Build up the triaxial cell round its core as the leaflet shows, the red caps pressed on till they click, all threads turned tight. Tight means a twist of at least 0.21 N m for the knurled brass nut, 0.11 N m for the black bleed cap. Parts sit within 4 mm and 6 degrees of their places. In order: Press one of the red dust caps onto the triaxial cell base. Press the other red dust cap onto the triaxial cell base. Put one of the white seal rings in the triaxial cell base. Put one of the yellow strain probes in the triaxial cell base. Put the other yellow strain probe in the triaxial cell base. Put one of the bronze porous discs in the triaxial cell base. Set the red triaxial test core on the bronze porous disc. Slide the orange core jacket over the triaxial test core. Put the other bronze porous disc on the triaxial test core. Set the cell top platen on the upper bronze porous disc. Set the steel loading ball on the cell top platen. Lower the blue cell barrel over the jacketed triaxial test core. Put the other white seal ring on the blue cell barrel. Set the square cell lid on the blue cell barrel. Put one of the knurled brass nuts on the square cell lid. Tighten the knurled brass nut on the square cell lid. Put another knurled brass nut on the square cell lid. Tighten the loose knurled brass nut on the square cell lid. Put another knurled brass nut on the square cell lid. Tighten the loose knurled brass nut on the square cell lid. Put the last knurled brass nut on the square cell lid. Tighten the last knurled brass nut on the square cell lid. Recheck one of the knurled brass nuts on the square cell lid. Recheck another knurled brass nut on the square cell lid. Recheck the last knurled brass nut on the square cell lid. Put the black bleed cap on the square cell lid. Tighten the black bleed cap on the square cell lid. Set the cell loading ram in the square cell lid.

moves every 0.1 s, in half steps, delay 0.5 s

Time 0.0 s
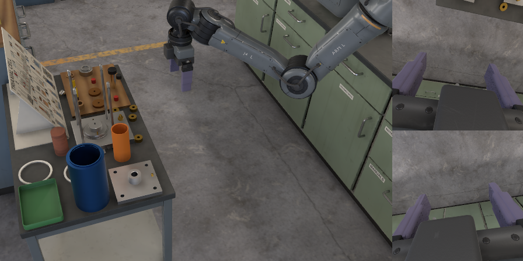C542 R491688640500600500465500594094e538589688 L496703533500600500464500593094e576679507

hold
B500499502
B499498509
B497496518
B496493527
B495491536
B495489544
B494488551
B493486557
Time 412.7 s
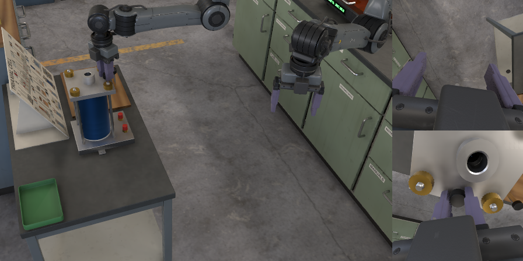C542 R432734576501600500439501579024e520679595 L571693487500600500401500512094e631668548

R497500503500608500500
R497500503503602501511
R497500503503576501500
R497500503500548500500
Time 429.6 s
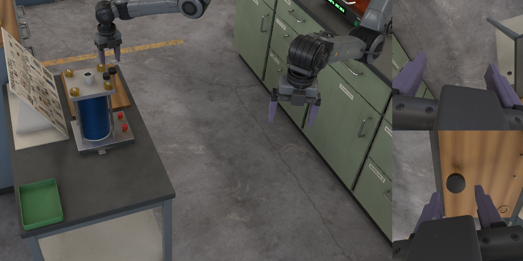C542 R424764642500600500415500448052e505682619 L571702487500600500401500512094e631678548

R500516500
hold
hold
hold
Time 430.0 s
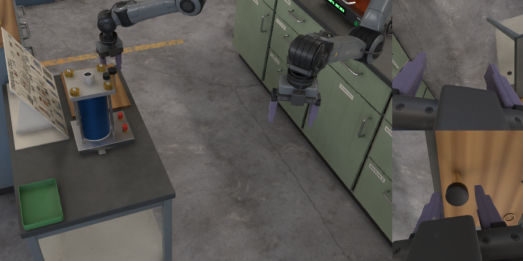C542 R425774642500600500414500449052e503680621 L571702487500600500401500512094e631678548

hold
hold
hold
hold
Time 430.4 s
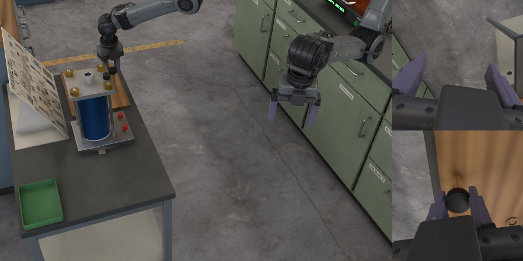C542 R425776642500600500414500449035e501679621 L571702487500600500401500512094e631678548

R500490500e501490497 L500490500e500490500
R500474500e501474497 L500474500e500474500
R497458499e502462499 L497460499e499460498
R498448501e504460500 L498454501e499458498
R500452500e503460501 L500458500e500458500
R500466500e496460500 L500468500e501462502
R498482501e496474500 L500484500e501478502
R498494501
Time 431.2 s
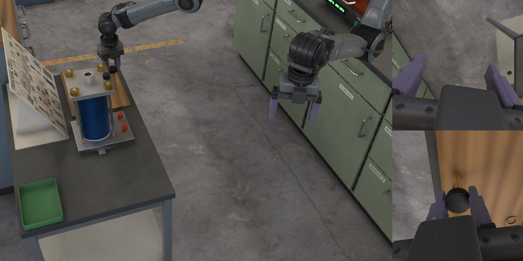C542 R425772642500600500414500449035e502675621 L571698487500600500401500511094e631673547

hold
hold
hold
R494480487
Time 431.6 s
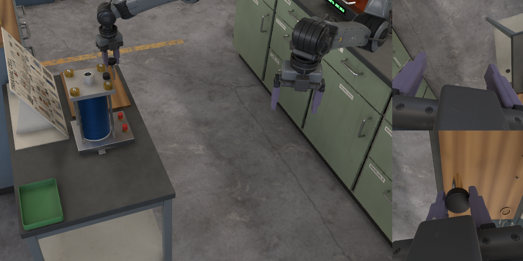C542 R425764641500600500414500449035e501667621 L571690487500600500401500511094e631665548

R490460472
R487440454
R485428445
R481422441
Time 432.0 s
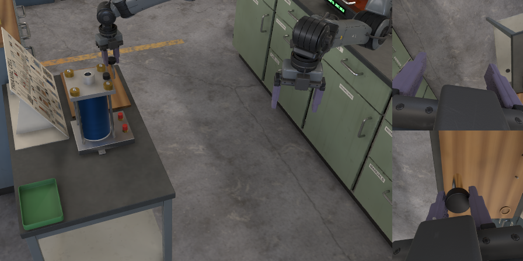C542 R425764642500600500414500449035e501667621 L571690487500600500401500512094e631665548

R481422441
R481420441
R483422440
R482422438
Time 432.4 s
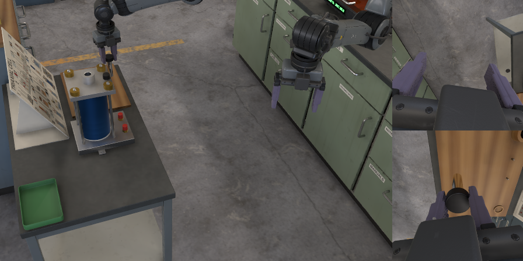C542 R423754634500600500414500449035e506670615 L571690487500600500401500512094e631665548

R483424435
R485426430
R488432427
R493438423
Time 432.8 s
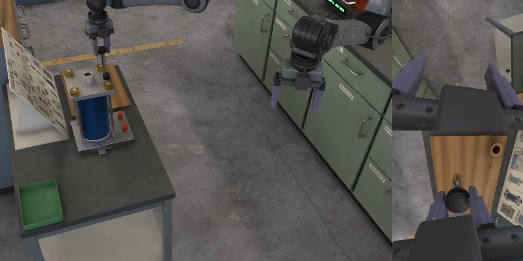C542 R420739623500600500414500449035e507672608 L571690487500600500401500512094e631665548

R496442419
R498446414
R500452413
R503468416
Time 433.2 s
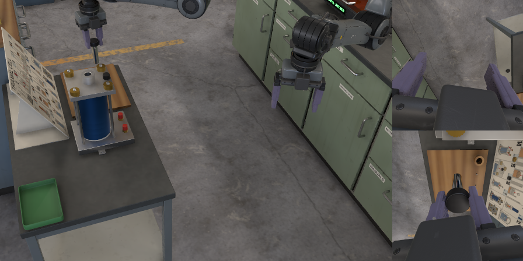C542 R417720606500600500414500449035e504672596 L571690487500600500401500512094e631665548

R506486421
R506496439
R504498459
R500498480
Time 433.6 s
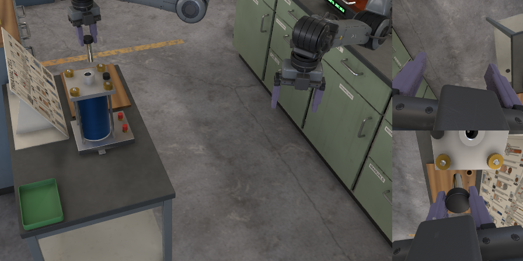C542 R416709590500600500414500449035e503671589 L571690487500600500401500512094e631665548

hold
hold
hold
R499508498
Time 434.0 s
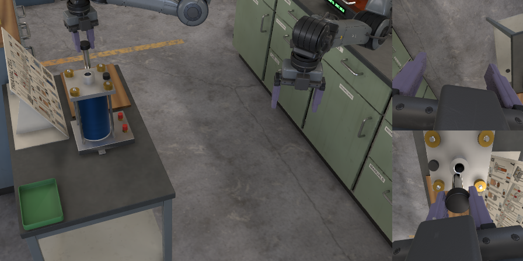C542 R418705573500600500414500449035e504670583 L571690487500600500401500512094e631665548

R498516496
R499518498
R499516498
R500522500
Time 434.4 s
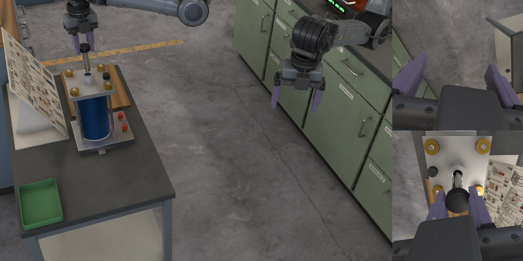C542 R418705571500600500414500449035e504670583 L571690487500600500401500512094e631665548

R500528500
R500530500
R498530501
R498530501
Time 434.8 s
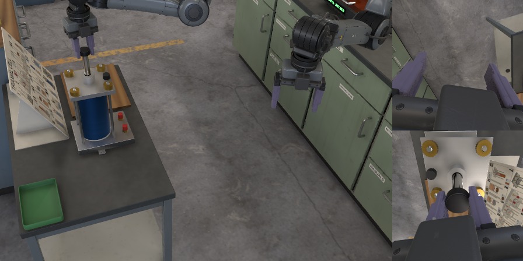C542 R418709571500600500414500449035e504670584 L571690487500600500401500512094e631665548

R498530501
R500528500
R500524500
R499514498
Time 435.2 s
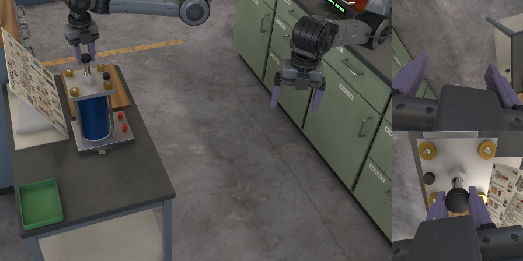C542 R418715571500600500414500449035e504671586 L571690487500600500401500512094e631665548

hold
R500500500
hold
R500502500500500500510
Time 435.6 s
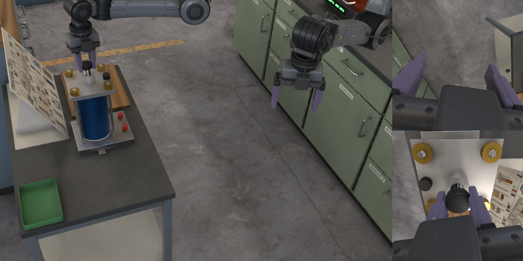C542 R418723571500600500414500449035e505671589 L571690487500600500401500512094e631665548

R500502500500500500509
hold
hold
R500496500500500500505
R502478499
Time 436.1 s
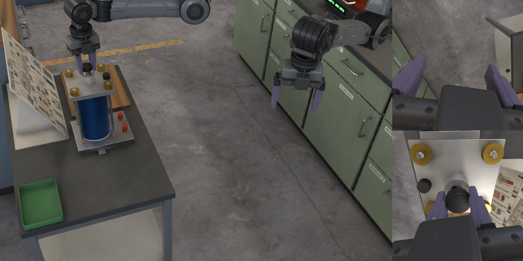C542 R418724571500600500414500449035e505671589 L571690487500600500401500512094e631665548

R504456494500500500516
R517446480
R534444463500500500514
R553454447
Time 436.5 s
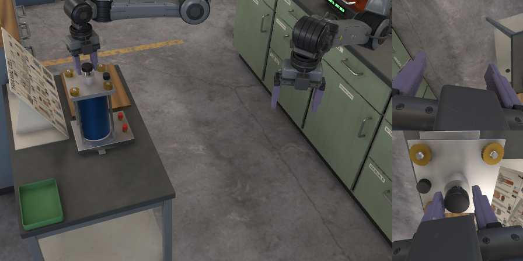C542 R418724571500600500414500449044e505671589 L571690487500600500401500512094e631665548

R559464435501500497508e541510478
R558472438e539508483
R551476446500500500503
R538482457
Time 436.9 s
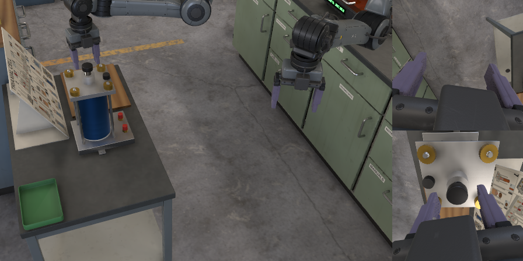C542 R419716569499600500414499449060e506671586 L571690487500600500401500512094e631665548

R527488471
R512492486
R505498496
hold
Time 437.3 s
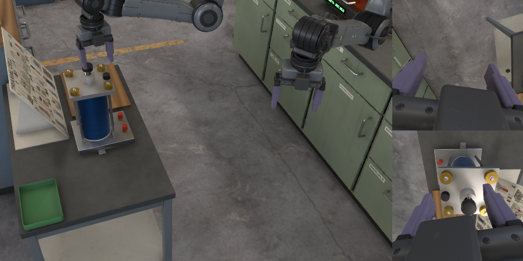C542 R432707556500600500414500449077e515673581 L571690487500600500401500511094e631665548

hold
hold
hold
hold
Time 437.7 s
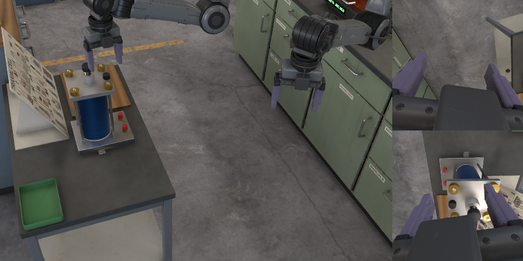C542 R438704550499600500414500449080e519674579 L571690487500600500401500512094e631665548

hold
hold
hold
hold
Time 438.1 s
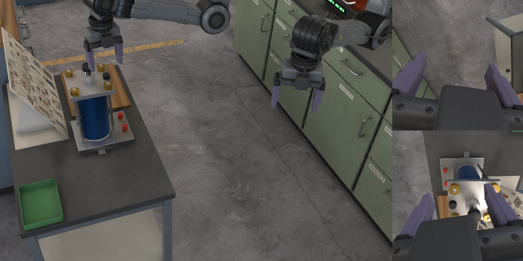C542 R438704550500600500414500449080e519674579 L571690487500600500401500512094e631665548

hold
hold
hold
hold
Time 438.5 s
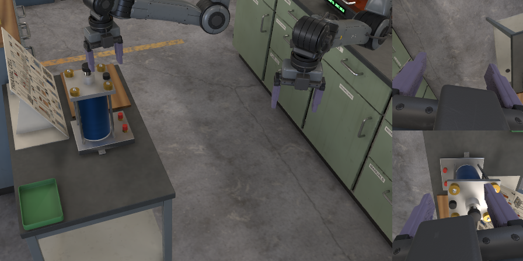C542 R438704550500600500414500449080e519674579 L571690487500600500401500512094e631665548

done
